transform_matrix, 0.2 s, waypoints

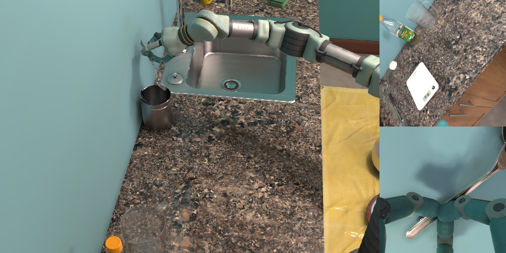R 490 -877 1176, 56 -63 -54, 60 76 -25, 0, tips 0 -11 133, 3 1 131, -7 7 133. L 393 71 1252, 46 -74 -50, -89 -40 -23, 142, tips 0 82 147, 71 -41 147, -71 -41 147. Camera 1139 314 2196, -39 -58 -71, -81 59 -3
right matrix: -0.567 0.602 0.563 0.490 0.183 0.758 -0.626 -0.877 -0.803 -0.252 -0.540 1.176; gripper: 0.000; thumb: 0.000 -0.011 0.133; index: 0.003 0.001 0.131; middle: -0.007 0.007 0.133
left matrix: 0.025 -0.888 0.459 0.393 -0.547 -0.396 -0.738 0.071 0.837 -0.233 -0.496 1.252; gripper: 0.142; thumb: 0.000 0.082 0.147; index: 0.071 -0.041 0.147; middle: -0.071 -0.041 0.147

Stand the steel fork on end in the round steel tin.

right matrix: -0.513 0.716 0.473 0.490 0.277 0.660 -0.698 -0.881 -0.812 -0.227 -0.537 1.142; thumb: 0.000 -0.006 0.130; index: 0.000 0.000 0.129; middle: -0.002 0.001 0.129
